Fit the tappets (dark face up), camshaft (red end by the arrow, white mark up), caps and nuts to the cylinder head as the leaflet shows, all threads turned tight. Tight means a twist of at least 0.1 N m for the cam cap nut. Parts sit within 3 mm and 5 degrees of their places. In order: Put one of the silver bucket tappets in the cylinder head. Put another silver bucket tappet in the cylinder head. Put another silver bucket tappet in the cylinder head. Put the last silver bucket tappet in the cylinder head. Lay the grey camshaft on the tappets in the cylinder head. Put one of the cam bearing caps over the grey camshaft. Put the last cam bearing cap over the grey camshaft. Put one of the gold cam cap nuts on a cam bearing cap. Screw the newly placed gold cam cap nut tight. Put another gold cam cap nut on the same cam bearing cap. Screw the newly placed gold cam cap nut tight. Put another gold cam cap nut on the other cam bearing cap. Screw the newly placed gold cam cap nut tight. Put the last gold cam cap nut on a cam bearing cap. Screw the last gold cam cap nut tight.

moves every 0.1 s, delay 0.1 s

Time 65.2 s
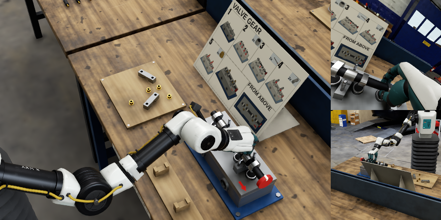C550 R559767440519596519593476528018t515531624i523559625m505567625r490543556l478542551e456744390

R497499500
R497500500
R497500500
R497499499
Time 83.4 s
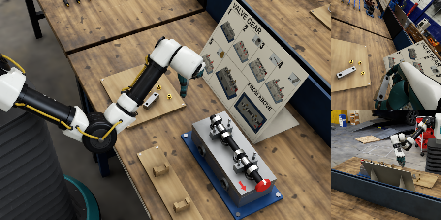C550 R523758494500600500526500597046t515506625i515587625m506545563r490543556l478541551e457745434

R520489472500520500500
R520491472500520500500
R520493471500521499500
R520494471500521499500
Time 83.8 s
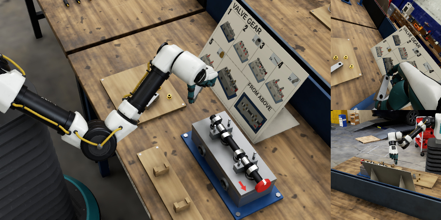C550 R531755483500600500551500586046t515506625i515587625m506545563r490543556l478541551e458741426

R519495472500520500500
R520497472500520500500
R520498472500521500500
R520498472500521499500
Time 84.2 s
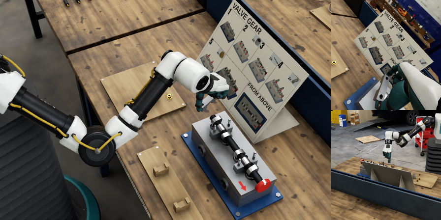C550 R538754474500600501570500571046t515506625i515587625m506545563r490543556l478541551e458739422

R519499473500520499500
R517502475499518499500
R511507482499512500500
R505509491500507500500
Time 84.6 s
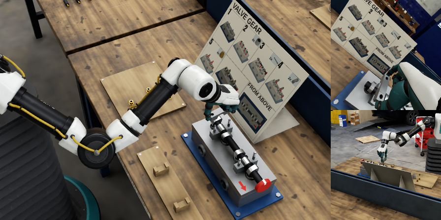C550 R547755462500600500587500548046t515506625i515587625m506545563r490543556l478541551e458738419

R501507497
R499502500
hold
hold
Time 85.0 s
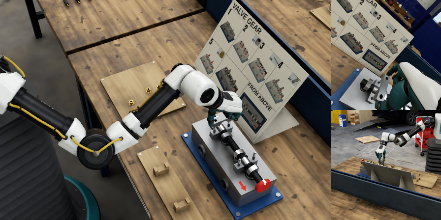C550 R548758461500600501589500545046t515506625i515587625m506545563r490543556l478541551e458738419

hold
hold
hold
R498498501
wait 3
R499499500
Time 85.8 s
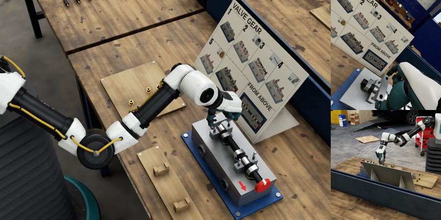C550 R548758461500600500589500545046t515506625i515587625m506545563r490543556l478541551e458739419

R500500500
R500502500
R500503500
R499504500
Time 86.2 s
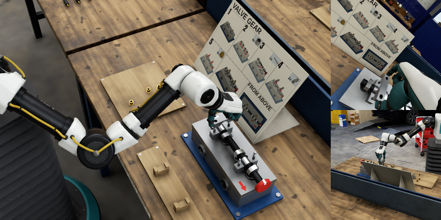C550 R548759461500600501589500545046t515506625i515587625m506545563r490543556l478541551e458739420

R498504500
R498505500t502514500l500501500
R498505500
R499504500
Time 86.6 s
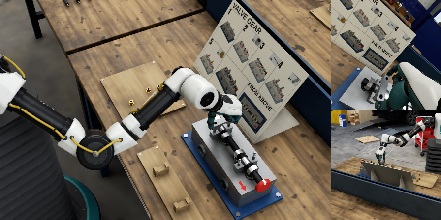C550 R548762461500600501589500545046t516506625i515587625m506545563r490543556l478542551e457740420

R499504500
R498504501
R498505501
R498504500
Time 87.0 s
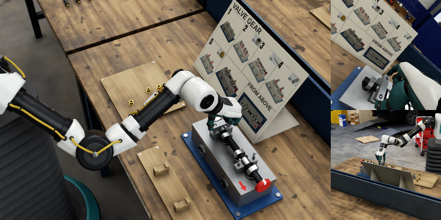C550 R548764461500600500589500545046t516506625i515587625m506545563r490543556l478542551e456741420

R499505500
R499505500
R498505500t500514500
R498502500
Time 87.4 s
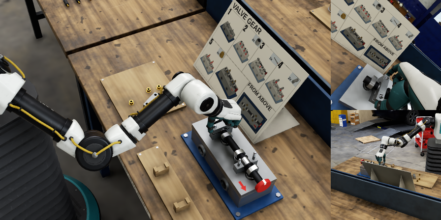C550 R549767461500600500589500545046t516506625i515587625m506545563r490543556l478542551e456742420

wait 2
R499499500t500510500i501490500
Rt500503500i500497500
Rt500499500i500501500
Rt500497500i500503500
Rt500495500i500505500
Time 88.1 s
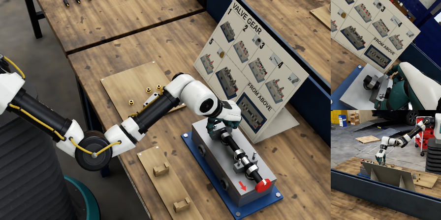C550 R549768461500600500589500545048t516504625i515589625m506545563r490543556l478542551e456742420

Rt500493500i500508500m500499505r500498504l501498502
Rt500496500i500505500m500499506r500499504l500499503
Rm500500507r500498507l501498506
R498496501m500500506l500499503
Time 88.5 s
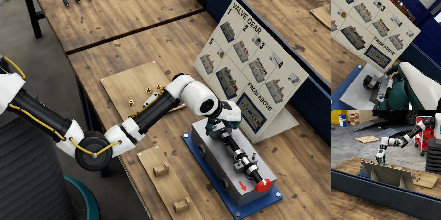C550 R549768461500600501589500545057t516498625i515596625m506544567r490541559l478541553e456742420

R498489501m500500505r500500504
R497480501r500500502l500500502
R493471505500499500500m500500502r500500502
R486469510500497500500
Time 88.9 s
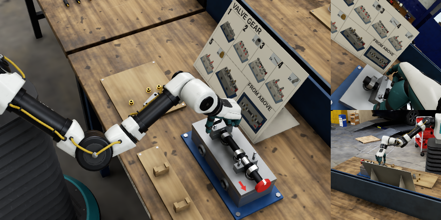C550 R548765461500600501589499545057t516498625i515596625m506544573r490541564l478540556e456741420

R475475521500494500500r500500502l500500502
R465485530500491500500r500500501
R457495537500489500500
R455499538500489500500l501499501
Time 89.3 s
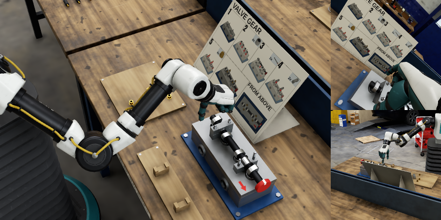C550 R539756469501600500585499553057t516498625i515596625m506544574r490541566l478540559e455742419

R454504539500488500500
R455509539500488501500
R456517538499488501500
R458522538500488501500
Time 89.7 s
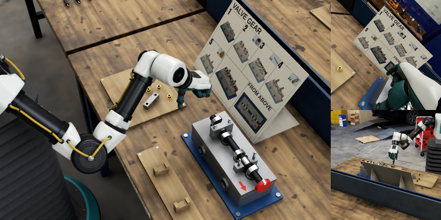C550 R522758484501600500576499565057t516498625i515596625m506544574r490540566l479539560e449752425

R460528535500488500500
R462532533500488500500
R463536531500489500500
R464537531500489500500
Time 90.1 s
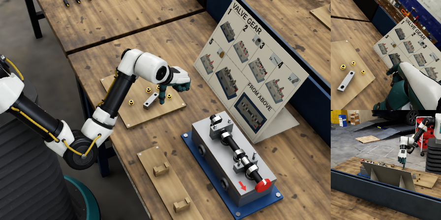C550 R509768496501600500566500575057t516498625i515596625m506544574r490540566l479539560e440760434

R466535529500491500500
R470530525500494500500
R477523520500497500500
R484515514
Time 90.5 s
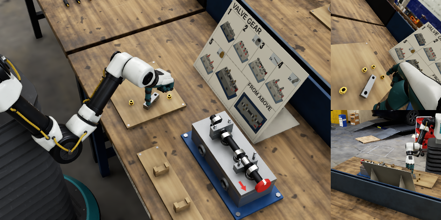C550 R496782507501600500557499582057t516498625i515596625m506544574r490540566l479539560e425769445

R491507508
hold
hold
R499499500
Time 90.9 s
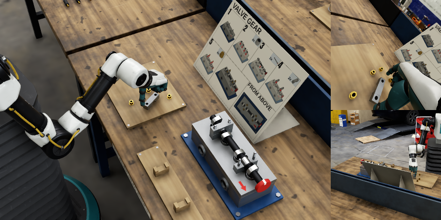C550 R492786510501600500556500583057t516498625i515596625m506544574r490540566l479539560e420771450

hold
hold
R499503500
R499509500
R499512500
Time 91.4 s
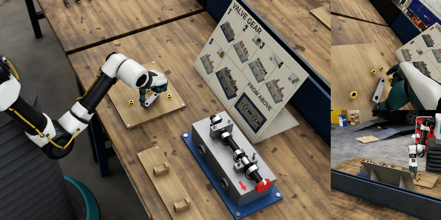C550 R492788510500600500556500583057t516498625i515596625m506544574r490540566l479539560e419771449

R499512501
R499510501500500500500
R498509501
R499504500
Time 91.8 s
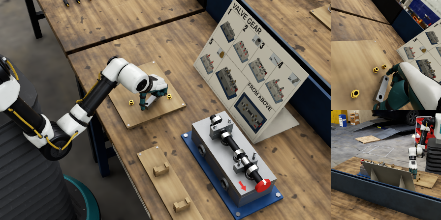C550 R492792510500600500556500583057t516498625i515596625m506544574r490540566l479539560e418772449

R499501500
hold
Rt500504500i500495500
hold
Rt499504500i499495500
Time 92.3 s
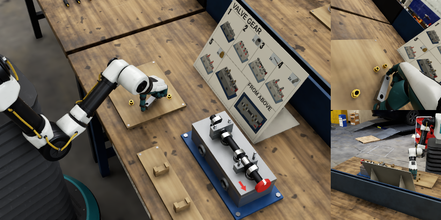C550 R492793510500600500556500583053t516500625i515593625m506544574r490540566l479539560e417772449

Rt499504500i499495500
Ri500495500
Rt500503500i500495500
Rt500501500i500498500
Rt500506500i500494500m500500499r500500498l500501498
Rt500512500i501489500m500500497r500500497l500500497
Rt500513500i501487500l501500497
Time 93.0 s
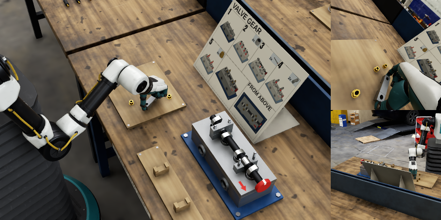C550 R492794510500600500556500583047t515504625i515588625m506544574r490540565l479539559e417772449

Rt501514500i501486500m500500497r500500497l501500497
Rt501514500m500500497r500500497
Rm500500497l500500498
Rm500500497r500500497l500500498
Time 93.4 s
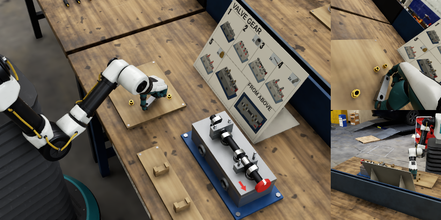C550 R492793510500600500556500583046t515505625i515587625m506544569r490540561l479539555e417772449

hold
Rm500500497r500500497l500501498
R499494500
R499485500m500500497r499501498l500501498
R502475497
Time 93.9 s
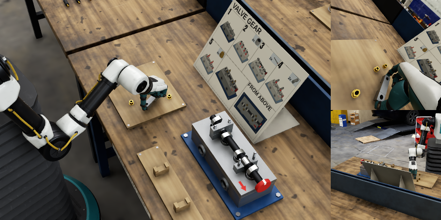C550 R492793510500600500556500583046t515505625i515587625m506544565r491540558l479540553e418772449

R506468493500501500500m500501498l500501499
R513464485500503500500r500501499l500501499
R520461477500505500500
R526459470500506500500
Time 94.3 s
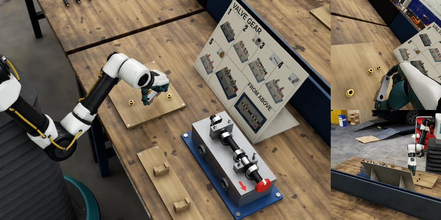C550 R495781506500600500558500581046t515505625i515587625m506545563r490541557l478541551e427768444

R529459467500506500500r500502499
R530459466500506500500
R531460465500506500500
R531464464500507500500
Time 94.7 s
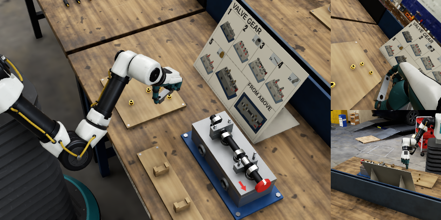C550 R507766493500600500564500577046t515505625i515587625m506545563r490543556l478541551e443757427

R533469461500507500500
R536476459500508500500
R537483458500508500500
R538489457500508500500
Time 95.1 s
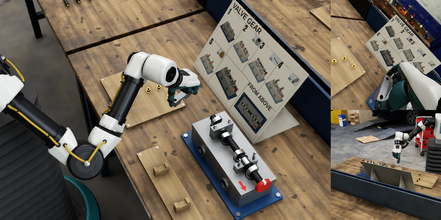C550 R521756478500600500571500570046t515505625i515587625m506545563r490543556l478541551e452741411

R539494456500508500500
R539497455500508500500
R540498455500508499500
R539497455500508499500
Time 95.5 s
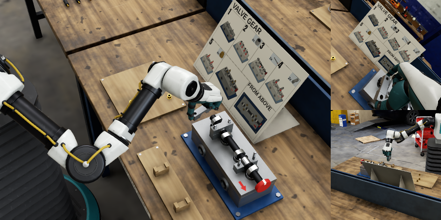C550 R536754461499600500578501562046t515505625i515587625m506545563r490543556l478541551e455731403

R539498456500509499500
R540497455500509499500
R540498455499508499500
R536499459499507499500
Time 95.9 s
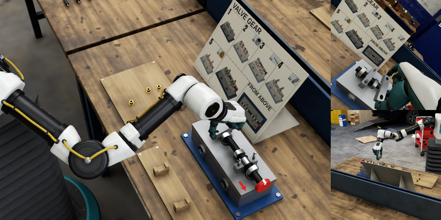C550 R552754444500600501585500553046t515505625i515587625m506545563r490543556l478541551e459727407

R530502465499507500500
R521505475
R511509487499503499500
R503509496
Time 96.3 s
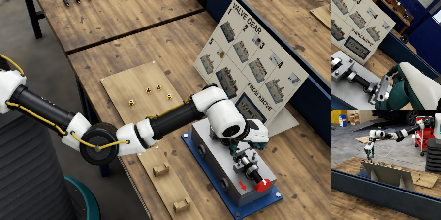C550 R563756431499600500589501546046t515505625i515587625m506545563r490543556l478541551e464724416

R499505499
R498500500
hold
hold
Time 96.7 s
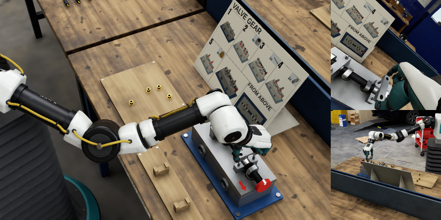C550 R564758430500600500589500545046t515505625i515587625m506545563r490543556l478541551e464725416

hold
hold
hold
R497498501
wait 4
R498499500
R499501500
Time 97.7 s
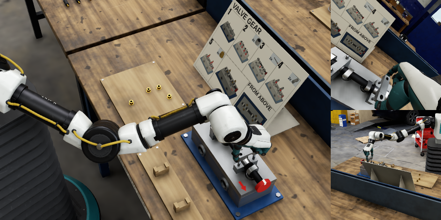C550 R564758431500600500589500545046t515505625i515587625m506545563r490543556l478541551e464725416

R499503500500499500500
R498504500
R497505500
R497505500
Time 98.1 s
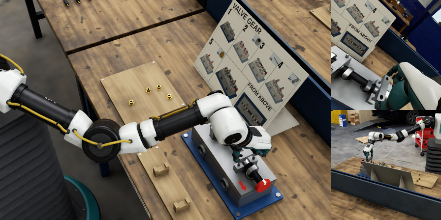C550 R564760430500600500589500546046t515505625i515587625m506545563r490543556l478541551e464726417

R498504500
R498504501
R498504501
R497504500
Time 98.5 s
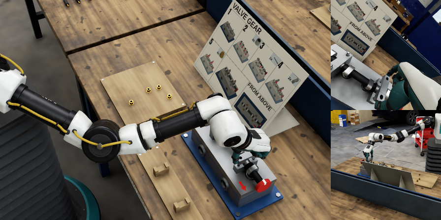C550 R564763430500600500589500546046t515505625i515587625m506545563r490543556l478541551e464726417

R497504500
R498504500
R498504500
R498504500
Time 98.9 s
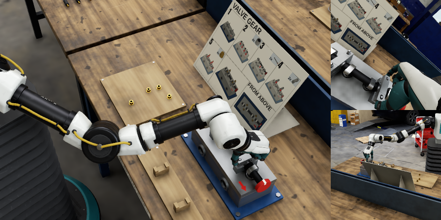C550 R564766430500600500589500546046t515505625i515587625m506545563r490543556l478541551e464727417

R498504500
R497503500
hold
hold
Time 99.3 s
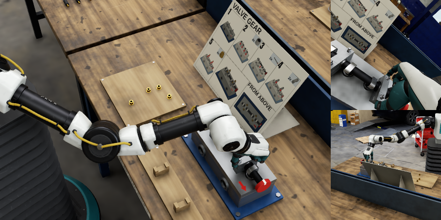C550 R564768430500600500589500546046t515505625i515587625m506545563r490543556l478541551e463728417

R498498500
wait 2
Rt501511500i501490500
Rt500504500i500497500
Rt500499500i500501500
Rt500497500i500503500
Rt500495500i500505500
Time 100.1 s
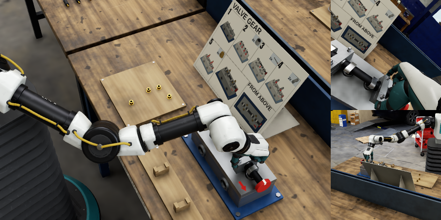C550 R564768430500600500589500546049t515503624i515589625m506545563r490543556l478541551e463728418

Rt500493500i500508500m500499505r500498504l500500503
Rt500496500i500506500m500498507l500499503
Rm500498508r500498507l501498506
R497496501m500500506r500500504l500499504
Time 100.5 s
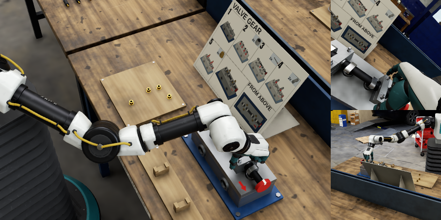C550 R564768430500600500589500546058t515497624i515596625m506543569r490541559l478541554e463728418

R497489501m500501504r500500504l500500503
R497480501l500500502
R494471505500499500500r500500502
R489468511500498500500t500505500i500494500m500500501r500499502l501499502
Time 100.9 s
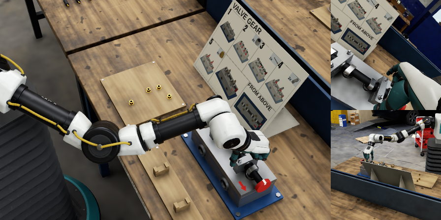C550 R564762431500600500589500546058t515498625i515596625m506544574r490541564l478540558e464727416

R479474521500495500500t500511500i500488500r500499502
R471484530500492500500t500511500i500488500
R464493538500490500500t500511500i500489500
R461497541500489501500t500510500i500488500
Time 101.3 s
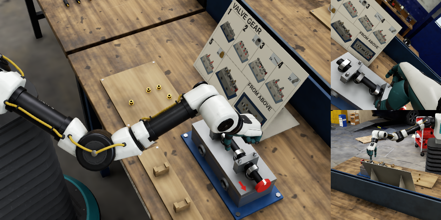C550 R555755441501600499584500554039t515509625i515583625m506544574r490540566l479539559e459728408

R460499543501489501500t500510500i500488500
R459499543501489501500t500509500i500488500
R458499543501489500500t500509500i500494500
R457498542501489500500t500502500i500498500
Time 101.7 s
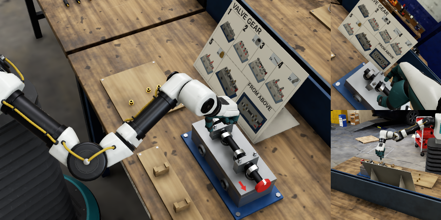C550 R539755457501600499576500566021t515521625i515570626m506544574r490540566l479539559e455730402

R456498540500489501500t501503499i501493499m500500499r500500499
R454499539500489501500t500504500i500498500m501500500r499500500
R452502539500489501500t500504499i500496499m500500499r500500499
R452504538501489500500t500503500i500501500m500500501r500500501
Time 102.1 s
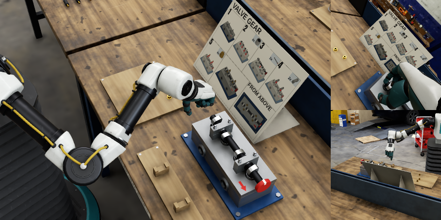C550 R522756472500600499565500576015t515525624i515566625m507544574r490540566l479539559e452734402

R452509537501489500500i500501500
R453515536500489501500
R454522535500489501500
R455526534500489501500
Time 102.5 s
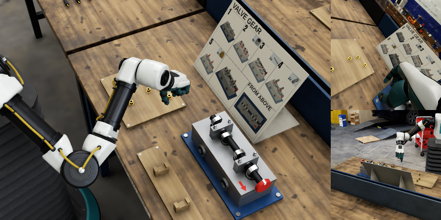C550 R504761486500600500554500584014t515526624i515567625m506544575r490540566l479539559e446748410

R456529532500489500500
R457531531500489500500
R458532531500489500500
R459532531500490500500
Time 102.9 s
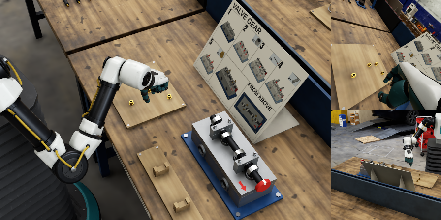C550 R490772496500600500543500590014t515526624i515567625m506544575r490540566l479539559e435761422

R463531529500492500500
R468528526500495500500
R476521519499497500500
R483514513
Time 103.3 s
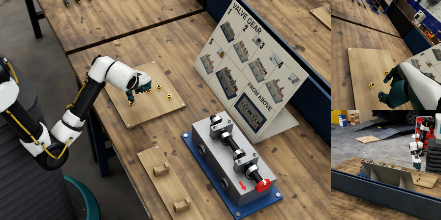C550 R477784507500600500534500594014t515526624i515567625m506544575r490540566l479539559e417772441

R491507507
hold
hold
hold
